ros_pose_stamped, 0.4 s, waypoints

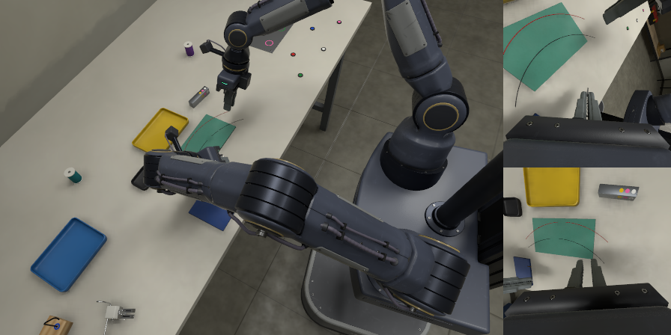R 581 -155 896, 16 23 -96, -4 -97 -24, 14. L 533 23 880, -27 -62 -74, -74 -35 57, 2. Camera 282 408 1619, 21 -46 -87, -95 -31 -6
right_pose: {position: {x: 0.5808, y: -0.1549, z: 0.8957}, orientation: {x: -0.990, y: 0.030, z: -0.075, w: 0.118}}
right_gripper: {position: 0.0144}
left_pose: {position: {x: 0.5334, y: 0.0234, z: 0.8800}, orientation: {x: 0.821, y: -0.441, z: 0.027, w: 0.362}}
left_gripper: {position: 0.0019}

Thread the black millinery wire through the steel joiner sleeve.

right_pose: {position: {x: 0.5816, y: -0.1540, z: 0.8863}, orientation: {x: -0.992, y: -0.042, z: -0.062, w: 0.100}}
left_pose: {position: {x: 0.5198, y: 0.0086, z: 0.8854}, orientation: {x: 0.832, y: -0.320, z: 0.032, w: 0.452}}
left_gripper: {position: 0.0047}
